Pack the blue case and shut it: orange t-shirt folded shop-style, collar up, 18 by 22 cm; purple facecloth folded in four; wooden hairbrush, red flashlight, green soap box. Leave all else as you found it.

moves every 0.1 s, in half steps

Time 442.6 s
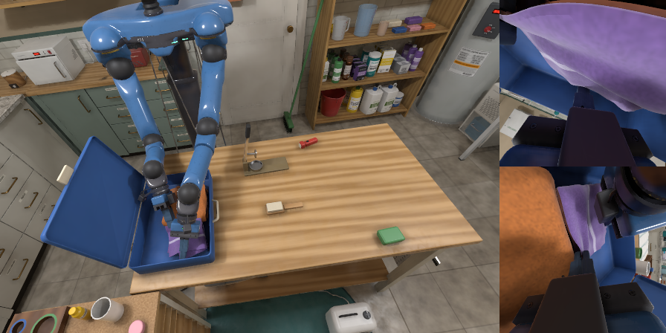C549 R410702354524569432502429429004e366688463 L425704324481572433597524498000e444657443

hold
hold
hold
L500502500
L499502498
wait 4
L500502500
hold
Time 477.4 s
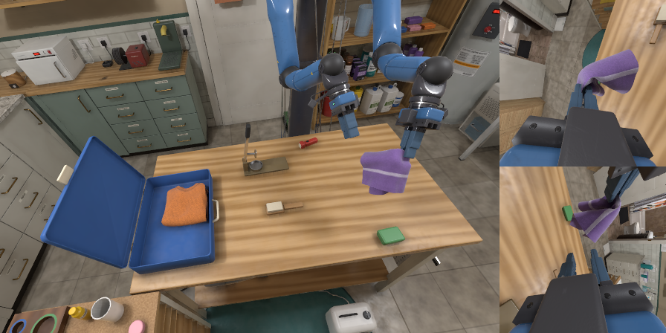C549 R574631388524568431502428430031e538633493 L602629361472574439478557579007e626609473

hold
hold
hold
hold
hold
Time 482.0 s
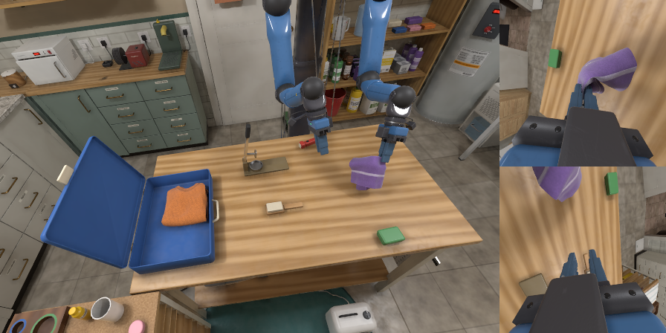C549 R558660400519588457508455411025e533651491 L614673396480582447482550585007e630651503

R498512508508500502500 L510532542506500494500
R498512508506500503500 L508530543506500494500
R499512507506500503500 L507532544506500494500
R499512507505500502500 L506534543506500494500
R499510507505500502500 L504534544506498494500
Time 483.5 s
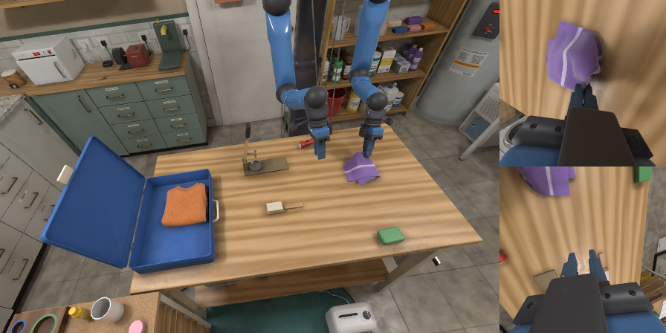C549 R557669405514595472511471405025e534651490 L618699429495591459486540591007e631660532

R502510503505500502500 L502528531506500494500
R504510503505500502500 L502528531506500494500
R504510503504500503500 L500526528504500495500
L501518518
hold
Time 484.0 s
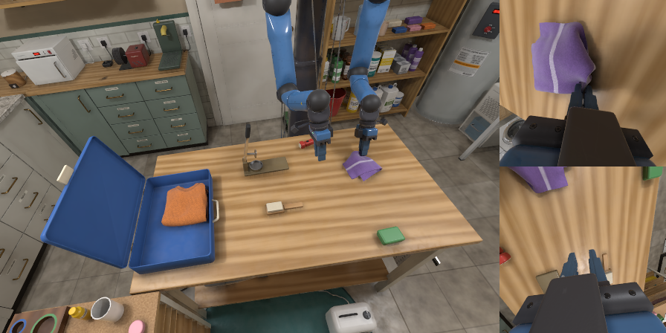C549 R558672405512596476511475404025e535650489 L618706437499592461488538592007e632660538

R500500500
hold
hold
hold
L500500500500500500500
hold
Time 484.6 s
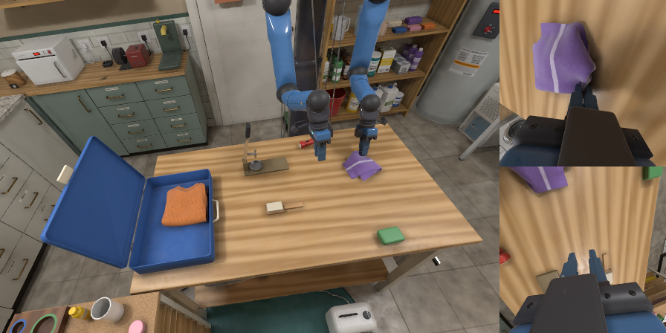C549 R558672405512596476511475404025e535651489 L618705437499592460487539591007e632660538

hold
hold
L500500500
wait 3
L501502502500500500505
L499504503502500499500
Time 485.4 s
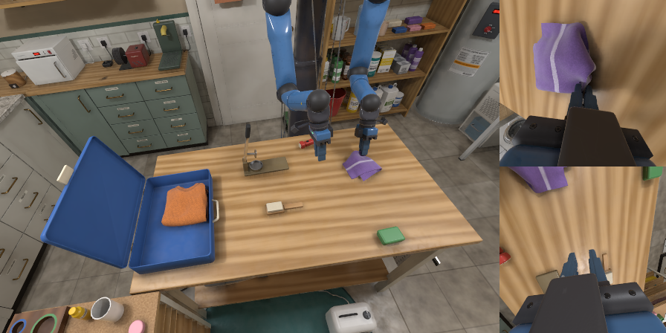C549 R558672405512596476511475404025e535651489 L619705437499592460487539591007e632660539

L499506503504500500509
L499504503504500500500
L500500500503500501506
L500496500503498501500
L501494502503496501500
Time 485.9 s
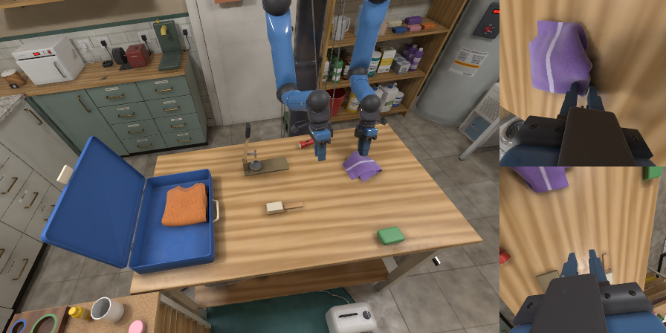C549 R558672405512596476511475404025e535651489 L618706437500593463486537592022e632660538

L499488503504492500500
L498480505506490499500
L499472510506490499500
L500468512507488501500
L498464513507488501500
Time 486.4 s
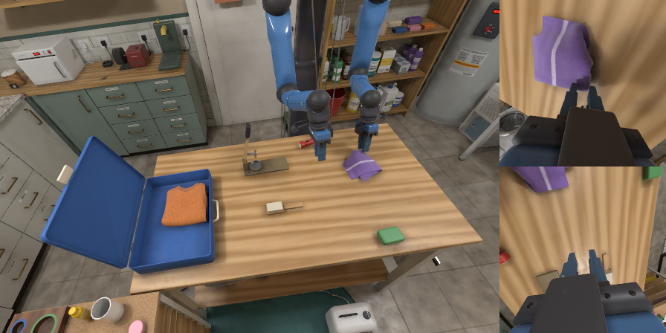C549 R558672405512596476511475404025e535651489 L618700439503595468478532592022e631660535

L496464514505490502500
L498478508503494501500
hold
hold
hold
hold
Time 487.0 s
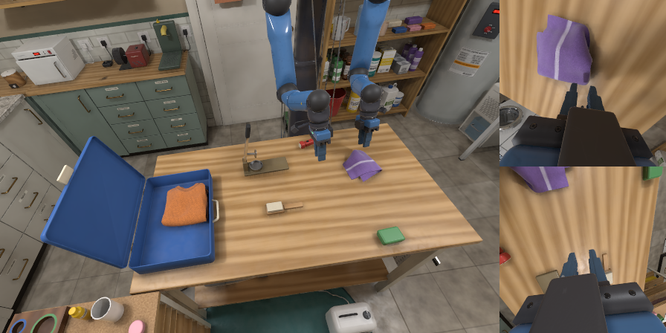C549 R558672405512596476511475404025e535651489 L618695441504595470473530592022e631660534

R498502501503500501500 L496494489502470508500
R496502500 L489490476503438514500
R493504499 L486490471504426516500
R493504499 L484492472504426519500
R496504500 L484494472504428519500
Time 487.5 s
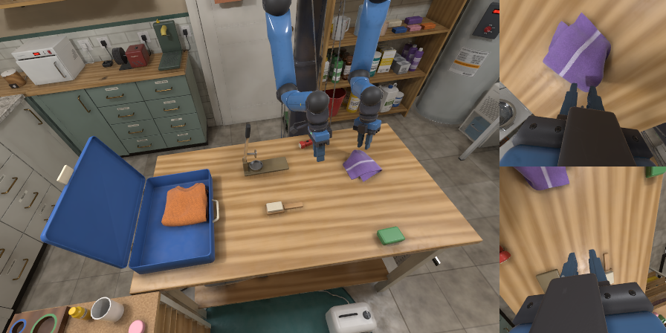C549 R557673405512597478511476404025e534650489 L615693435506597476428521566022e628658525

R497502502 L485496474504428516500
R495502503503500501500 L486496476504426516500
R494504501 L485496474504426519500
R495504498 L485498474504428519500
R496504500 L485498474503426517500
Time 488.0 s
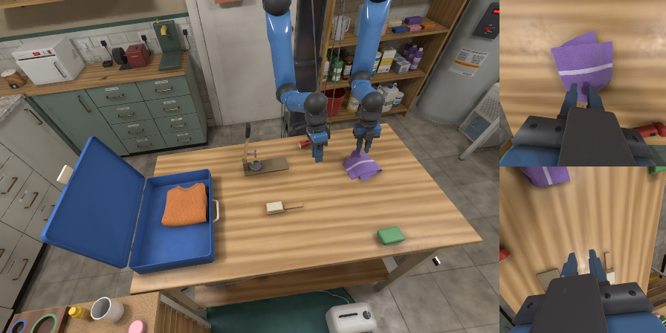C549 R556674406511597479511477403025e534651489 L611692428504599484400505503022e626655513

R496504500 L485498474503426514500
R496504500 L484500475502426512500
R495504503502500499500 L484502475503426510500
R495504503503500501500 L485504474504426507500
R494504501 L488506475504428507500
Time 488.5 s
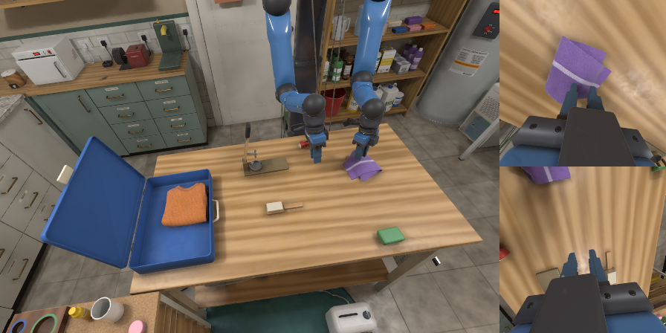C549 R554676406511597480511478403025e533651489 L607693421504599490423496437022e623651503

R495502498 L486508476504426507500
R496502500 L486510476503426505500
R496504500 L485512474503428505500
R494504501502500499500 L485514477504426507500
R494504501 L485516477504426507500
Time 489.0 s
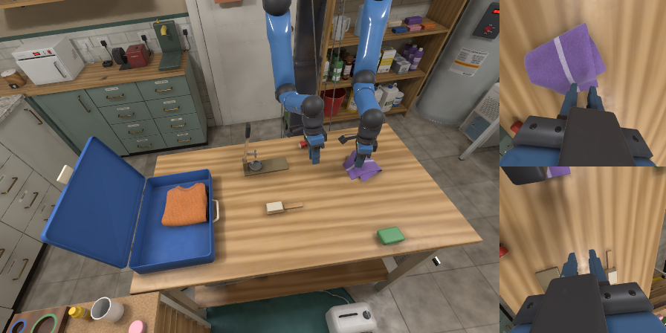C549 R553677406511597480512479403025e533651490 L603696413503600496483497402022e620645493

R496502500 L486518476503426505500
R497502502501500502500 L487516477503432505500
R498502501 L490508487502458503500
hold
L500500500500498500500
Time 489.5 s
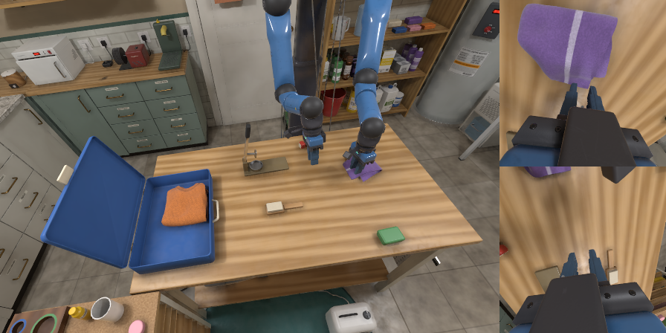C549 R552678406511598481512480403025e532651489 L600700409500600500530500404022e619640487

hold
hold
L498510501
L498522501500500500503
L499526503
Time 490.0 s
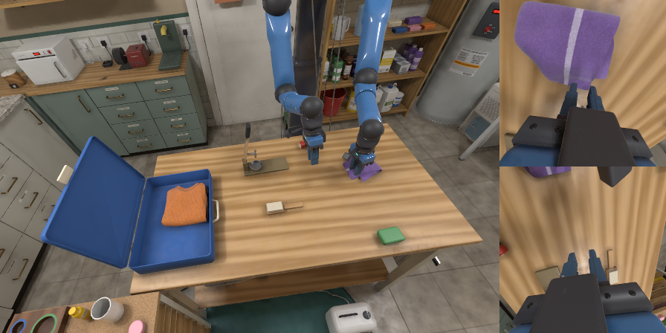C549 R552677406511598481512480403025e532651489 L600702409500600500530500405022e619640486

L500524500
L500526500
L498524501
L498514501498500501497
L500502500
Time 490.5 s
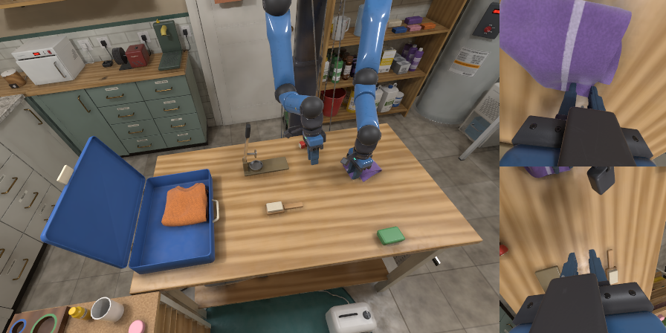C549 R552677406511598481512480403025e532651489 L600709409500600500530500405025e619640486

hold
hold
hold
hold
L500502500
hold
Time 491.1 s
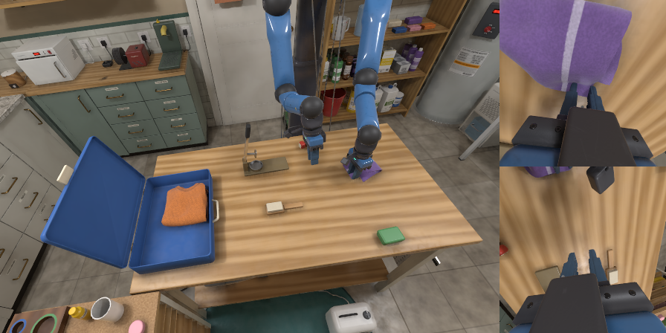C549 R552677406511598481512480403025e532651489 L600709409500600499530500405022e619640486

L500502500500500500503
L500504500
hold
hold
L500504500
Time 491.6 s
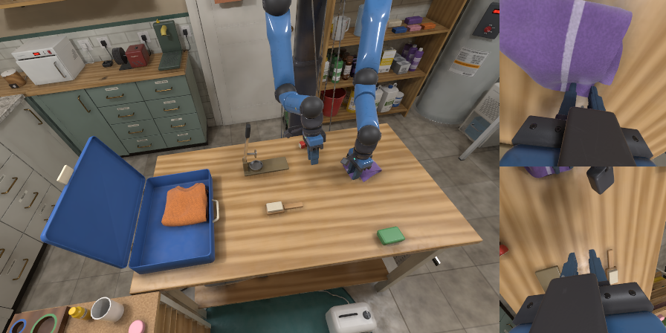C549 R552677406511598481512480403025e532651489 L600709409500600499530500405025e619640486

L500504500500500500497
L500504500500500500494
hold
hold
hold
L501506502500500500495
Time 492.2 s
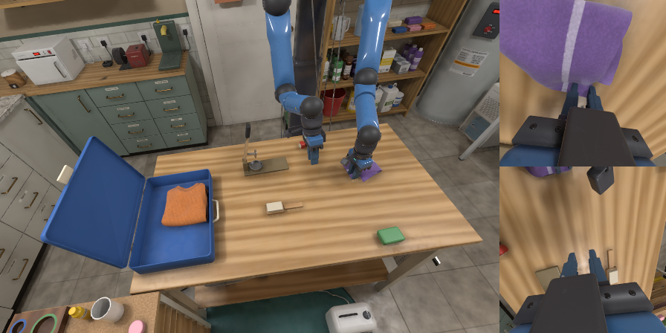C549 R552677406511598481512480403025e532651490 L600709409500600500530500405019e619639486

hold
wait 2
L500504500500500500495
hold
L501506502
hold
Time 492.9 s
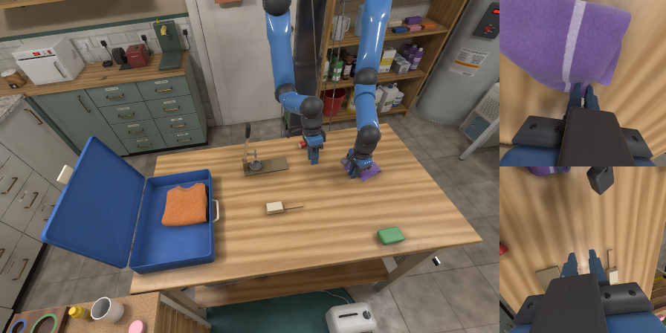C549 R552677406511598481512480403025e532651489 L600709409500600499530499405010e619640486

L500506500500500500497
L501506502500500500497
L501504502
hold
L501506502502500499495
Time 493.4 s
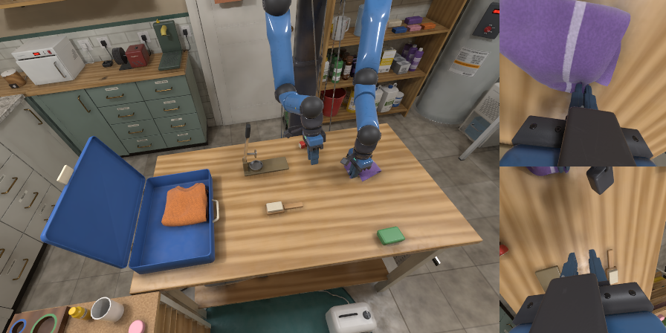C549 R552677406511598481512480403025e532651489 L600709409500600499530499405005e619640486

hold
hold
hold
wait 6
L501486502501506502500
L502468503501512502500
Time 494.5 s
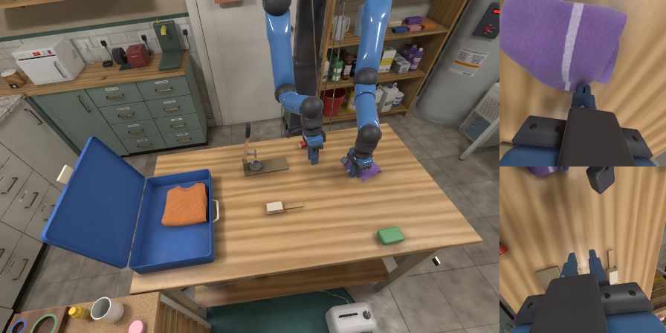C549 R552677406511598481512480403025e532651489 L600707409499600500527500404002e619640486

L505460504500512500500
R503500501 L506460506500512500500
R504500500 L507464508500516500500
R504500500 L507468508499524498500
R504500500 L509472508499540498500
